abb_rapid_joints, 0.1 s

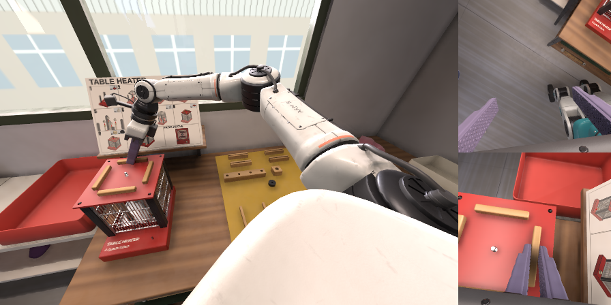R joints 105 35 -110 68 117 -57 -24, 659 -178 245, 32 38 -87, 76 -65 0, 14. L joints 155 52 -122 91 127 -112 35, 380 330 474, 0 0 -100, 0 -100 0, 128. Torso joints 386. Base. Head -51 37. Camera 125 -68 590, 50 -62 -60, -78 -63 0
T_ROB_R: MoveAbsJ [105.2,35.4,-110.1,67.9,117.4,-56.9,-23.5], vmax, fine, tool0;
T_ROB_R: g_MoveTo 13.6;
T_ROB_L: MoveAbsJ [154.8,52.2,-122.0,91.3,127.3,-111.6,35.3], vmax, fine, tool0;
T_ROB_L: g_MoveTo 128.0;
Set_torso [386.5];
Set_base [0.0,0.0,0.0];
Set_head [-51.0,36.9];

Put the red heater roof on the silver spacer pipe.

T_ROB_R: MoveAbsJ [105.0,35.4,-110.0,67.7,117.4,-57.0,-23.7], vmax, fine, tool0;
T_ROB_R: g_MoveTo 24.6;
Set_head [-50.9,36.9];
